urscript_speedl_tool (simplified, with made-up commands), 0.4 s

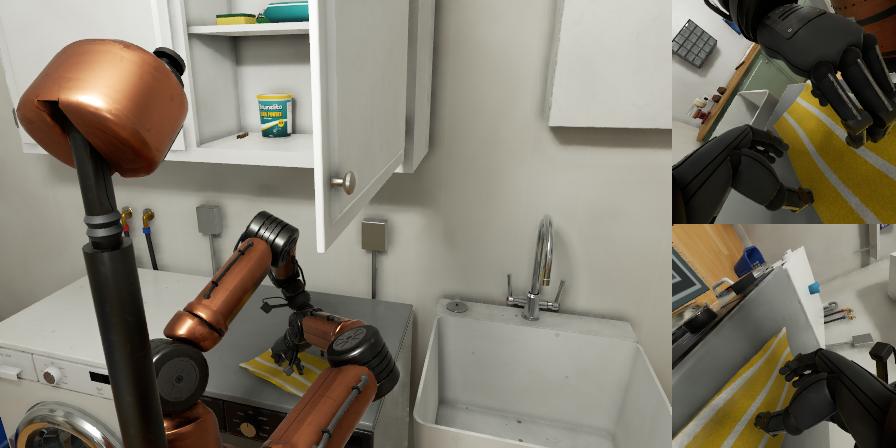R -128 732 1010, 19 95 27, -80 -1 60, 54, tips 12 6 104, 17 72 105, 3 73 105, -11 73 102. L -71 728 1084, 1 100 1, -80 1 60, 54, tips 13 -6 104, 17 -72 106, 3 -73 106, -11 -73 102. Camera 1629, -1 33 94, 100 2 0

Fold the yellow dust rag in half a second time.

right: speedl(in_tool([0.046, -0.021, 0.002, 0.00, 0.01, 0.00]), a=5)
right: rq_move(83)
right: set_thumb([0.000, 0.000, 0.000])
right: set_index([0.000, 0.000, 0.000])
right: set_middle([0.000, 0.000, 0.000])
right: set_ring([0.000, 0.000, 0.000])
left: speedl(in_tool([0.002, -0.016, 0.017, -0.01, 0.00, 0.00]), a=5)
left: rq_move(84)
left: set_thumb([0.000, 0.000, 0.000])
left: set_index([0.000, 0.000, 0.000])
left: set_middle([0.000, 0.000, 0.000])
left: set_ring([0.000, 0.000, 0.000])
